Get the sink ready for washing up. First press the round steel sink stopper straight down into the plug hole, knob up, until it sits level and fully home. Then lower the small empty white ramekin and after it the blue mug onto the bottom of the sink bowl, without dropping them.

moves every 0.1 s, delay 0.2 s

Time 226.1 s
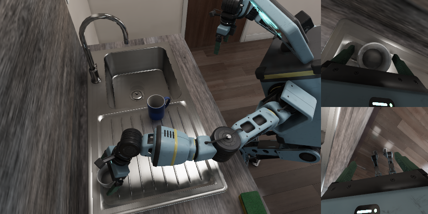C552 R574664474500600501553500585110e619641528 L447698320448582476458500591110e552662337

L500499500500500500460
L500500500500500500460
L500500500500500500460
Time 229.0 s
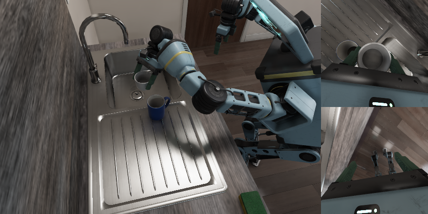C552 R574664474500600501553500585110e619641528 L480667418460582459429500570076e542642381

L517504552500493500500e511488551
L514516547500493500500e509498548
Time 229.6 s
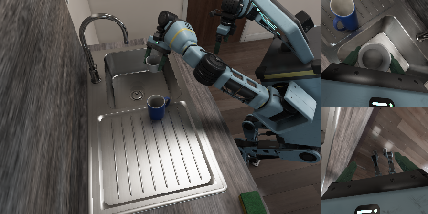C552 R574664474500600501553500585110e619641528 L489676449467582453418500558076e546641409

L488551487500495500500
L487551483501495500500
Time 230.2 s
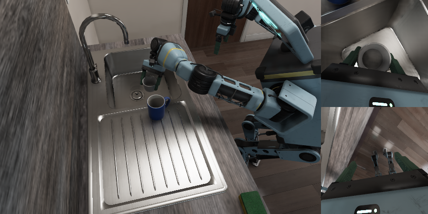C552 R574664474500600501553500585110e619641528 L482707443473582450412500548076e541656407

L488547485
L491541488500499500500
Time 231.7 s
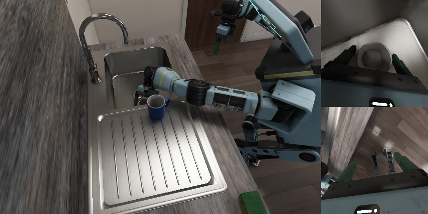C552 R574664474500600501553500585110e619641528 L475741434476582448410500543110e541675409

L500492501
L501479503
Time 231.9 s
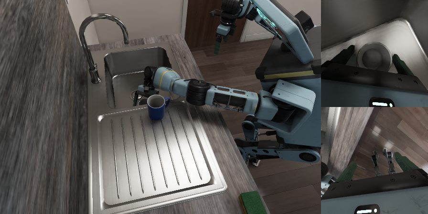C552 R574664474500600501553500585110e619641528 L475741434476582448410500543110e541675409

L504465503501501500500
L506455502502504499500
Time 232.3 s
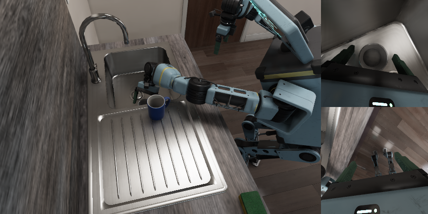C552 R574664474500600501553500585110e619641528 L476729435475583449410500544110e539666404

L511450495504513497500
L512451491505515496500
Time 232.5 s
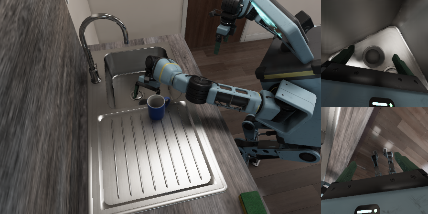C552 R574664474500600501553500585110e619641528 L477721435473583452412500548110e539663401

L514454487505515496500
L516454484505515495500
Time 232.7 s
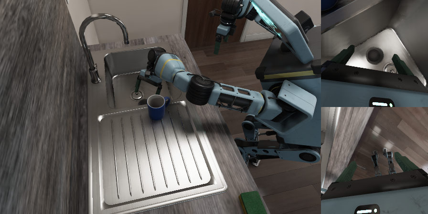C552 R574664474500600501553500585110e619641528 L480707433470586459419500559110e539653389

L518456482504516495500
L518458479504517495500
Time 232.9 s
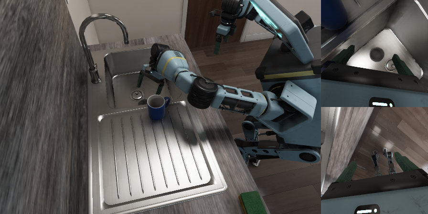C552 R574664474500600501553500585110e619641528 L484697430468588466427500568110e540648380

L518462473504516494500
L517468468503516494500
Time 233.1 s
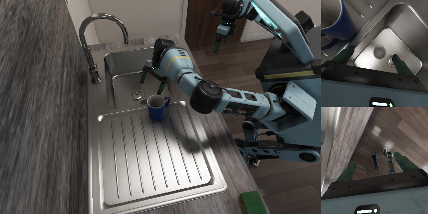C552 R574664474500600501553500585110e619641528 L487690427467590471434500575110e541646375

L516476462502515494500
L513484457502513495500
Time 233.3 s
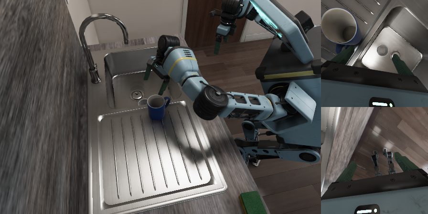C552 R574664474500600501553500585110e619641528 L492679420468593480447500584110e545644361

L510491460502509496500
L506497470501505498500
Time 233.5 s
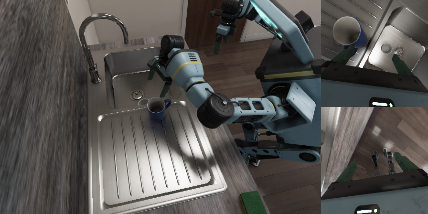C552 R574664474500600501553500585110e619641528 L495674411470594485457500590110e548645352

L503500482
L501500493
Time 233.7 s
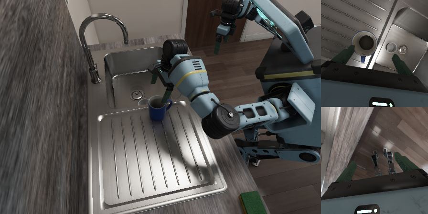C552 R574664474500600501553500585110e619641528 L497673404471595488461499592110e549646348

hold
L500500500
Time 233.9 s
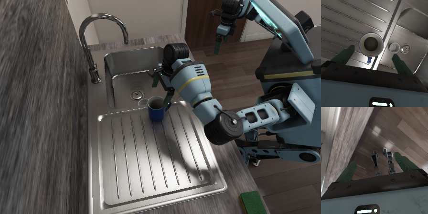C552 R574664474500600501553500585110e619641528 L498673400471595489463499593110e551648344

hold
hold
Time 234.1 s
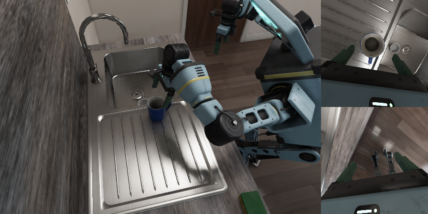C552 R574664474500600501553500585110e619641528 L498673400471595489463500593110e551648344

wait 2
L496510495
L492522490
L490531489e503510490
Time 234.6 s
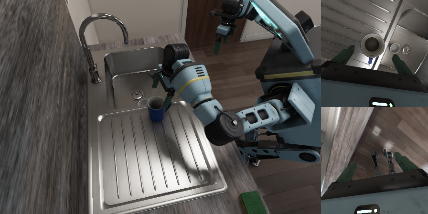C552 R574664474500600501553500585110e619641528 L498673400471595489463500593110e551648344

L489534493
L491528496
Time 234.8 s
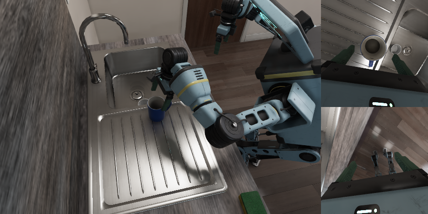C552 R574664474500600501553500585110e619641528 L496677397471595489463500593110e551650342

L494520498
L497509499
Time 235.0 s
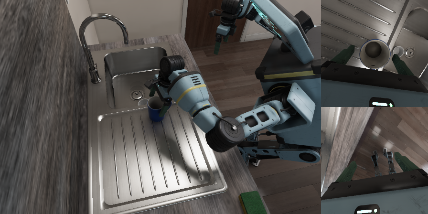C552 R574664474500600501553500585110e619641528 L493687395471595489463500593110e552653340

L500503499
hold
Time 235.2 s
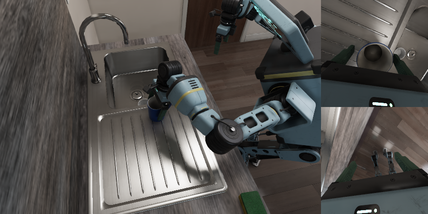C552 R574664474500600501553500585110e619641528 L492690395471595489463500593110e552654340

hold
L500500501500500500460
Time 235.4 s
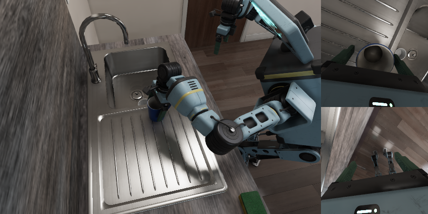C552 R574664474500600501553500585110e619641528 L492690395471595489463500593110e552654340

L500500500500500500460
L500500500500500500460
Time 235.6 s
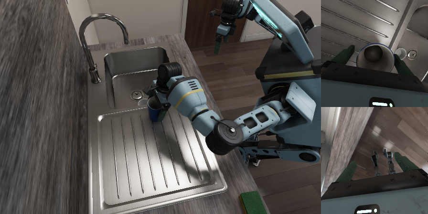C552 R574664474500600501553500585110e619641528 L492690395471595489463500593110e552654340

L500500500500500500460
L500500500500500500490
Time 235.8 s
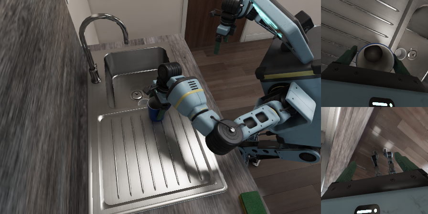C552 R574664474500600501553500585110e619641528 L492690395471595489463500593082e552654340

L500500500500500500490
L499498501500500500490
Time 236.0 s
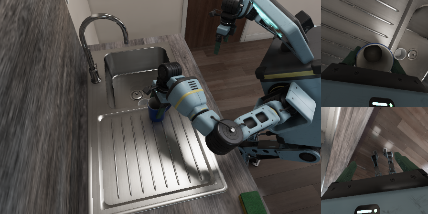C552 R574664474500600501553500585110e619641528 L492690395471595489463500593078e552654340

L498487507
L498475515500499500500
L498468526500495500500
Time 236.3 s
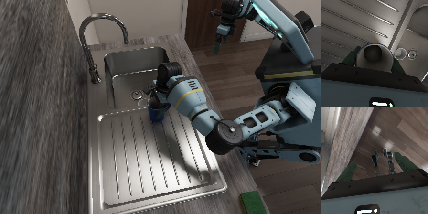C552 R574664474500600501553500585110e619641528 L492690395472595489463500593078e552654340

L497468536500491500500
L497481545500489500500
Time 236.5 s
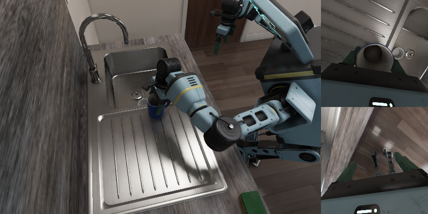C552 R574664474500600501553500585110e619641528 L492685398472595488462500593078e550652343

L498498550500487500500e489485547
L499514549500487500500
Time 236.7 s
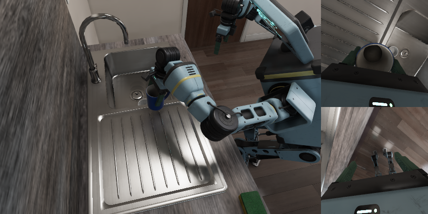C552 R574664474500600501553500585110e619641528 L491677408473595486454500589078e546645357

L500522547501489500500
L501526546500489500500
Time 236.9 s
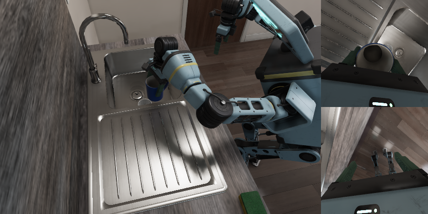C552 R574664474500600501553500585110e619641528 L490678419475595483445501584078e543643368

L501527545500489501500
L501527545500490501500
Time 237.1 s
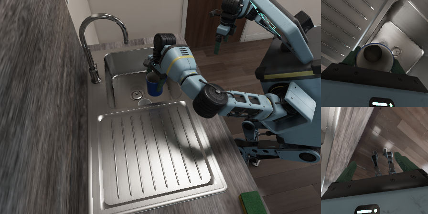C552 R574664474500600501553500585110e619641528 L490683427476595482440500580078e542644372

L500529544501490500500
L499534540501490500500
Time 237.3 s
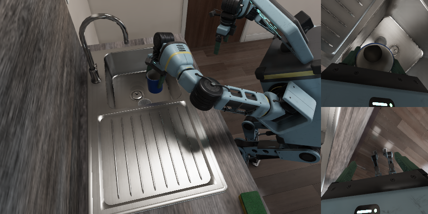C552 R574664474500600501553500585110e619641528 L490690440478595479432500573078e540647387

L498539533500490500500
L496545524500491500500
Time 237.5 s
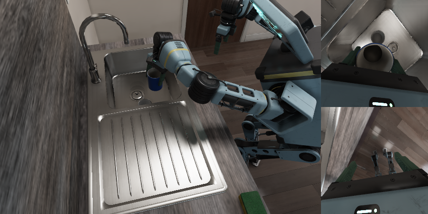C552 R574664474500600501553500585110e619641528 L490695447479595478427500569078e540649393

L495549516500492500500
L495548509500495500500
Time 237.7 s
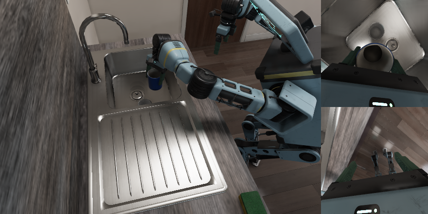C552 R574664474500600501553500585110e619641528 L490704455481595476422501563078e541654402

L495544506500498501500
L496532503501499501500
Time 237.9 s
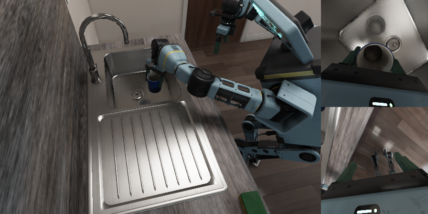C552 R574664474500600501553500585110e619641528 L489718459483595474418501557078e541663410

L498521501
L500513500
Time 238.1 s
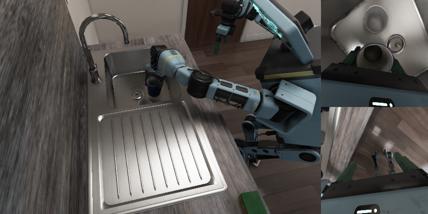C552 R574664474500600501553500585110e619641528 L488725460483595474417500556078e541665411

L501510500
L500505500
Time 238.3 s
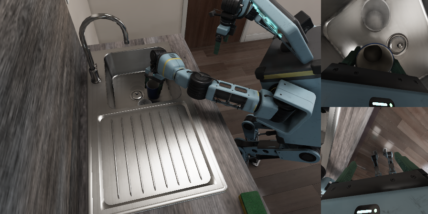C552 R574664474500600501553500585110e619641528 L487730460483595475417500555078e541668412

hold
hold
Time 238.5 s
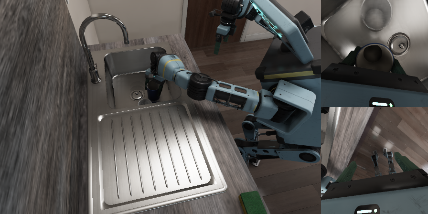C552 R574664474500600501553500585110e619641528 L487732460483595475417500556078e542669413

L500504500500500500532
hold
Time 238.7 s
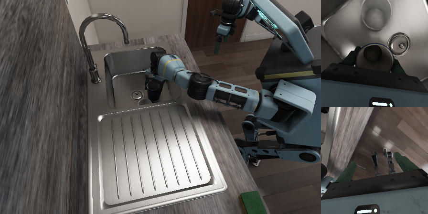C552 R574664474500600501553500585110e619641528 L487732460483595475417500556078e542669413

hold
L499501499
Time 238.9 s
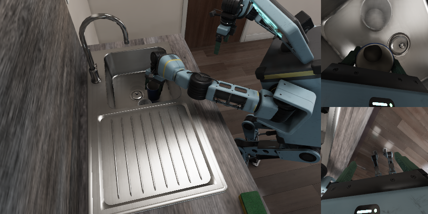C552 R574664474500600501553500585110e619641528 L487733460483595474417500556087e542669413

hold
hold
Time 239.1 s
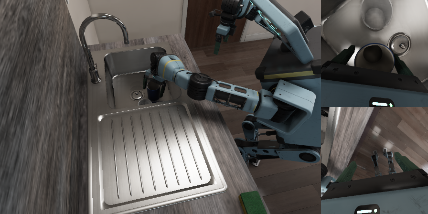C552 R574664474500600501553500585110e619641528 L487733460483595474417500556110e542670413

L500498501
L500486500
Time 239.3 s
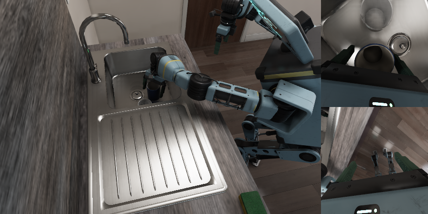C552 R574664474500600501553500585110e619641528 L487733460483595475417500556110e542670412

L500471500
L500459498
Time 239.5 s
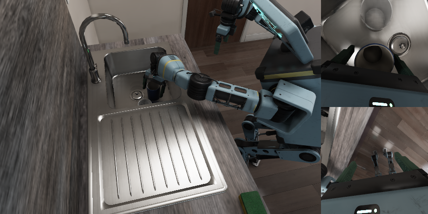C552 R574664474500600501553500585110e619641528 L487731460483595475417500556110e542669412

L501452497
L500448495
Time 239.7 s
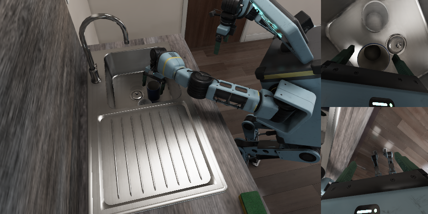C552 R574664474500600501553500585110e619641528 L487725460483595475417500556110e542667412

L500448493e504471496
L500450492
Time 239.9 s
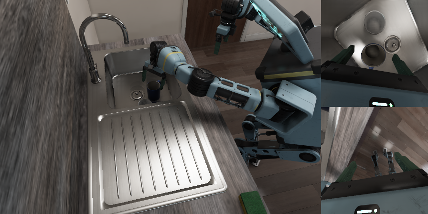C552 R574664474500600501553500585110e619641528 L487711459483595475417500556110e542659410

L500453493
L500462495500500499500
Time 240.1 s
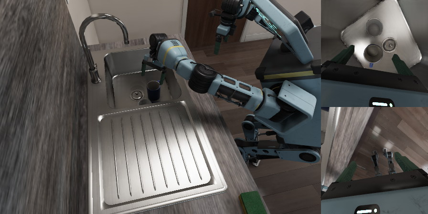C552 R574664474500600501553500585110e619641528 L487702458482595475417499556110e542655410

L500473496
L500487498
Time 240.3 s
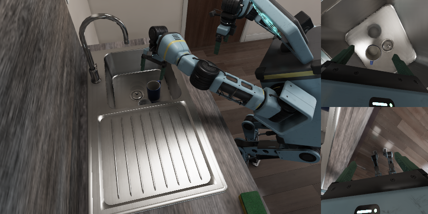C552 R574664474500600501553500585110e619641528 L487692456483595475417500556110e544650410

hold
hold
